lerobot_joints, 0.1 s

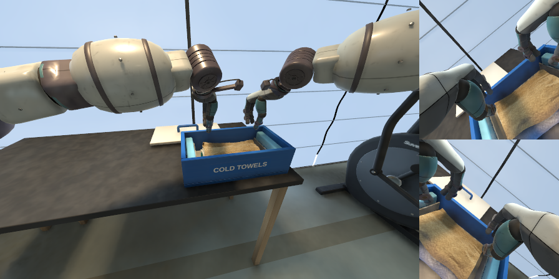R joints 0 123 42 110 85 -48 45, 789 -312 185, 10 -1 -100, 99 14 10, 29, tips 21 33 153, 30 83 155, 6 83 155. L joints 140 21 -87 99 63 -81 70, 797 -121 185, 10 0 -100, -98 18 -9, 29, tips 21 -34 153, 30 -83 155, 6 -83 155. Torso joints 253. Base. Head -11 29. Camera 275 -18 408, 86 -17 -48, -20 -98 0
{"right_j1.pos": 0.4, "right_j2.pos": 123.0, "right_j3.pos": 41.7, "right_j4.pos": 109.9, "right_j5.pos": 84.6, "right_j6.pos": -47.5, "right_j7.pos": 44.6, "right_grip.pos": 25, "right_thumb_x.pos": 21.0, "right_thumb_y.pos": 33.3, "right_thumb_z.pos": 153.2, "right_index_x.pos": 29.9, "right_index_y.pos": 82.6, "right_index_z.pos": 154.7, "right_middle_x.pos": 5.6, "right_middle_y.pos": 83.4, "right_middle_z.pos": 154.5, "left_j1.pos": 140.5, "left_j2.pos": 20.6, "left_j3.pos": -87.0, "left_j4.pos": 99.2, "left_j5.pos": 63.3, "left_j6.pos": -81.0, "left_j7.pos": 70.0, "left_grip.pos": 24, "left_thumb_x.pos": 20.9, "left_thumb_y.pos": -33.6, "left_thumb_z.pos": 153.2, "left_index_x.pos": 30.0, "left_index_y.pos": -82.9, "left_index_z.pos": 154.6, "left_middle_x.pos": 5.8, "left_middle_y.pos": -83.0, "left_middle_z.pos": 154.6, "t1.pos": 253.4, "forward.pos": 0.0, "left.pos": 0.0, "turn_left.pos": 0.0, "pan.pos": -11.5, "tilt.pos": 28.6}

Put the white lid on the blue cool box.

{"right_j1.pos": 0.8, "right_j2.pos": 122.3, "right_j3.pos": 41.6, "right_j4.pos": 109.8, "right_j5.pos": 85.6, "right_j6.pos": -48.1, "right_j7.pos": 43.3, "right_grip.pos": 25, "right_thumb_x.pos": 21.3, "right_thumb_y.pos": 33.8, "right_thumb_z.pos": 153.3, "right_index_x.pos": 29.8, "right_index_y.pos": 82.2, "right_index_z.pos": 154.6, "right_middle_x.pos": 5.6, "right_middle_y.pos": 83.4, "right_middle_z.pos": 154.5, "left_j1.pos": 140.4, "left_j2.pos": 20.2, "left_j3.pos": -87.1, "left_j4.pos": 98.1, "left_j5.pos": 63.1, "left_j6.pos": -81.2, "left_j7.pos": 70.1, "left_grip.pos": 26, "left_thumb_x.pos": 20.9, "left_thumb_y.pos": -32.6, "left_thumb_z.pos": 153.2, "left_index_x.pos": 30.0, "left_index_y.pos": -83.8, "left_index_z.pos": 154.6, "left_middle_x.pos": 5.8, "left_middle_y.pos": -84.0, "left_middle_z.pos": 154.6, "t1.pos": 253.4, "forward.pos": 0.0, "left.pos": 0.2, "turn_left.pos": 0.0, "pan.pos": -11.5, "tilt.pos": 28.6}
